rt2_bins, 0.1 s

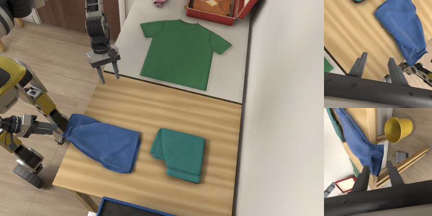R 271 -7 832, 63 53 -56, -43 -36 -83, 40. L 391 253 978, 35 -23 -91, -55 -83 0, 49. Base. Camera 823 -217 1836, -19 47 -86, 87 50 8

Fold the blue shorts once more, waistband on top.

0 129 128 125 136 128 130 144 128 128 128 128 128 128 142 128 128 128
